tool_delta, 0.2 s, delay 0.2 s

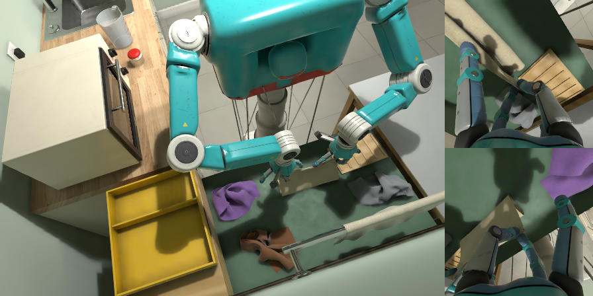R 89 911 363, 1 100 0, -34 0 94, 0, tips 0 -8 121, 75 0 122, 0 4 119, -75 0 122. L 292 917 413, 1 100 0, -27 0 96, 0, tips 0 5 123, 85 0 118, 0 -6 124, -81 0 120. Base. Camera 1773, -12 88 46, 99 14 0

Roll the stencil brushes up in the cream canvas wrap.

R498520508500500500500t500510494i501500500m500489493r500500500 L500519508500500500501t500485491i500500500m500522485r496500497 B500500500
